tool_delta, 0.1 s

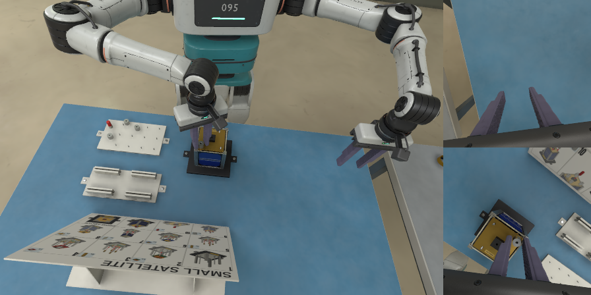R -13 610 378, 0 100 0, -92 0 -40, 23. L 451 615 333, 0 100 0, -100 0 8, 52. Base. Camera 1603, 7 86 51, 100 -8 0

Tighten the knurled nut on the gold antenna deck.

R500500500500500445500 L500500500
